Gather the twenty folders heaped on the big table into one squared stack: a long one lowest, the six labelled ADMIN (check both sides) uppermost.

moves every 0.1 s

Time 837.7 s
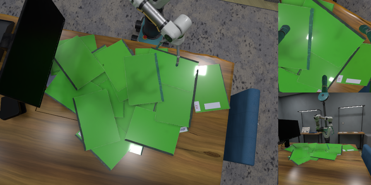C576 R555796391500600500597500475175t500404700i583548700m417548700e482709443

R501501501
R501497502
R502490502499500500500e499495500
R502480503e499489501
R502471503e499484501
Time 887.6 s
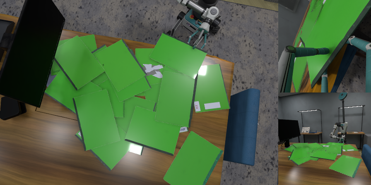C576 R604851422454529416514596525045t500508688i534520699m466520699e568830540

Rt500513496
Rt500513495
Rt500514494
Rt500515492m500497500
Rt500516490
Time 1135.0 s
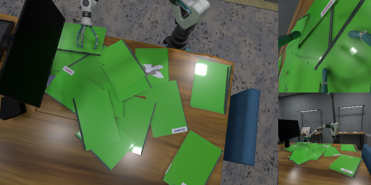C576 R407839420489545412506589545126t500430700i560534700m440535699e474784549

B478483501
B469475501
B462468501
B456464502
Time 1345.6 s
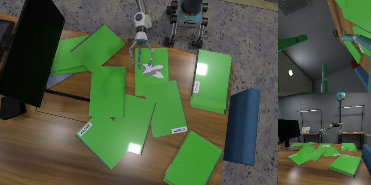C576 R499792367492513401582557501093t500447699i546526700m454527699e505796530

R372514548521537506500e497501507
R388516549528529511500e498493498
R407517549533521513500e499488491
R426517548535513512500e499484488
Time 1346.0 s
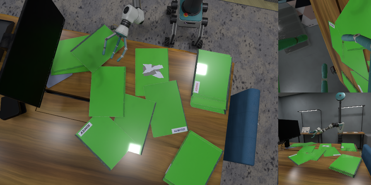C576 R456799384456535418574566489093t500447699i546526700m454527699e503795532

R443516547536507509500e500482487
R457516546535502506500e500482486
R468515545533498503500e500482487
R478514543531495501500e500483488
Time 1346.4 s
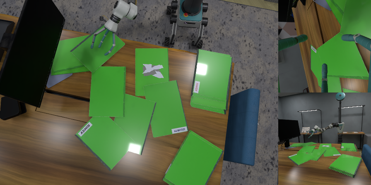C576 R438806401448560439568572514093t500447699i546526700m454527699e502790529

R486512540528492499500e500484488
R492510537526490497500e500484489
R498508533523489496500e500484489
R501506529519489495500e501485490
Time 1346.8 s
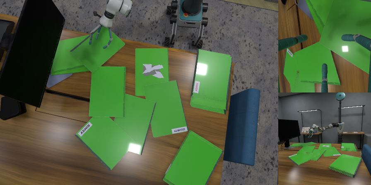C576 R434811414455577455566562542093t500447699i546526700m454527699e501785528

R504505525516490495500e502488491
R505504522513491495500e502490492
R505503517510492496500
R505502513507494497500
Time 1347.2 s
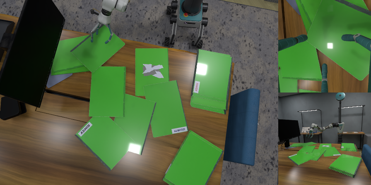C576 R435813422464586464563551559093t500447699i546526700m454527699e501782526

R504501509505496498500
hold
hold
hold
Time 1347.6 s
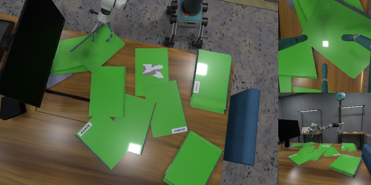C576 R436814424467588467562547563093t500447699i546526700m454527699e501781526

hold
B502498500
B509492500
B520483500
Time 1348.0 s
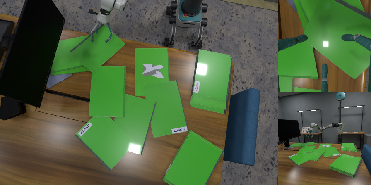C576 R435813422467588467562547563093t500447699i546526700m454527699e500781524

B530473500
B537466500
B542462500
B544461500
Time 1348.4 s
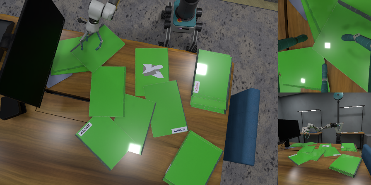C576 R417814407467588467562547563093t500447699i546526700m454527699e485781510

B543464500
B538468500
B530474500
B521482501
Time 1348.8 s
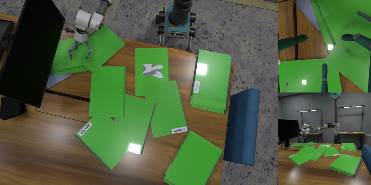C576 R401815392467589467562546563093t500447699i546526700m454527699e468781495

B510492501
hold
R505496503
hold
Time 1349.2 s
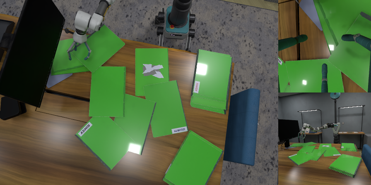C576 R402813391467588467562547563093t500447699i546526700m454527699e466781493

hold
hold
hold
hold
